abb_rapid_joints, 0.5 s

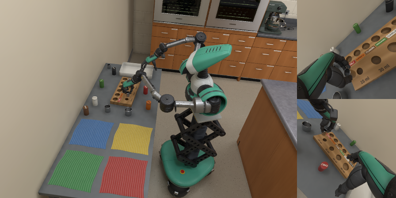R joints 54 134 -40 137 109 -43 19, 357 -380 211, 0 0 -100, 100 0 0, 96, tips 15 -12 123, 21 106 124, 4 106 125, -13 107 122, -28 104 102. L joints 92 -7 -79 66 51 -75 51, 558 -193 121, 0 2 -100, -93 38 1, 20, tips 16 -29 124, 24 -63 125, 6 -65 126, -10 -43 56, -22 -42 51. Torso joints 228. Base. Camera 700 1223 1190, -17 -76 -62, -98 16 7
T_ROB_R: MoveAbsJ [54.3,134.0,-39.5,136.9,109.3,-43.5,19.0], vmax, fine, tool0;
T_ROB_R: g_MoveTo 96.0;
T_ROB_R: Set_thumb [14.9,-12.0,123.1];
T_ROB_R: Set_index [21.1,105.6,124.2];
T_ROB_R: Set_middle [3.9,106.3,125.3];
T_ROB_R: Set_ring [-12.6,106.7,121.6];
T_ROB_R: Set_little [-28.2,104.3,102.2];
T_ROB_L: MoveAbsJ [91.6,-7.0,-79.1,65.9,50.7,-74.6,51.1], vmax, fine, tool0;
T_ROB_L: g_MoveTo 20.0;
T_ROB_L: Set_thumb [15.6,-28.7,124.1];
T_ROB_L: Set_index [23.6,-62.6,125.0];
T_ROB_L: Set_middle [6.1,-64.9,125.5];
T_ROB_L: Set_ring [-10.3,-42.9,56.1];
T_ROB_L: Set_little [-21.9,-41.6,50.7];
Set_torso [228.2];
Set_base [0.0,0.0,0.0];

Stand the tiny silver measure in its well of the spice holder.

T_ROB_R: MoveAbsJ [54.2,134.0,-39.7,136.9,109.2,-43.2,19.0], vmax, fine, tool0;
T_ROB_L: MoveAbsJ [92.9,-11.2,-86.9,58.7,54.2,-67.3,53.2], vmax, fine, tool0;
T_ROB_L: g_MoveTo 5.3;
T_ROB_L: Set_thumb [16.4,-43.5,119.9];
T_ROB_L: Set_index [22.4,-56.4,123.1];
T_ROB_L: Set_middle [5.8,-56.3,122.2];
T_ROB_L: Set_ring [-10.6,-42.4,55.8];
T_ROB_L: Set_little [-21.5,-41.6,50.7];
Set_torso [229.2];
